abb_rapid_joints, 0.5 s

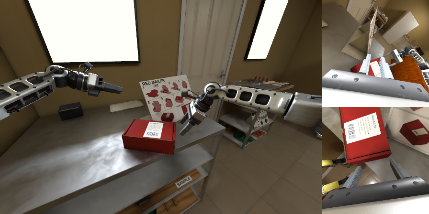R joints 99 38 -98 78 -62 66 -44, 548 -116 955, 9 49 -86, 98 -19 0, 80. L joints 91 47 -74 67 -45 58 -22, 618 180 1113, 40 -84 -37, -68 -54 49, 26. Torso joints 352. Base. Camera 132 -2 1257, 90 -2 -43, -3 -100 0
T_ROB_R: MoveAbsJ [98.8,37.6,-98.5,78.1,-62.0,65.7,-44.2], vmax, fine, tool0;
T_ROB_R: g_MoveTo 80.0;
T_ROB_L: MoveAbsJ [91.0,47.3,-73.9,67.4,-45.2,57.7,-21.9], vmax, fine, tool0;
T_ROB_L: g_MoveTo 26.1;
Set_torso [351.8];
Set_base [0.0,0.0,0.0];

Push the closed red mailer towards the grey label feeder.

T_ROB_R: MoveAbsJ [92.3,35.0,-99.7,77.2,-65.4,59.2,-44.9], vmax, fine, tool0;
Set_base [0.1,0.0,0.0];
